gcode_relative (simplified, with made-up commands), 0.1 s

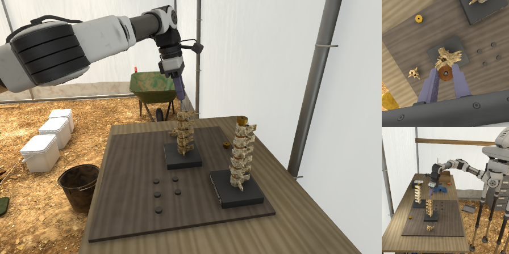R 797 -202 254, 14 -16 -98, -76 -65 0, 24. Base. Camera 293 -732 502, 64 62 -45, 70 -72 0

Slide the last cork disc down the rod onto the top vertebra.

G91 G1 X0.1 Y0.0 Z-5.1 A0.0 B0.0 C0.0 S0.5
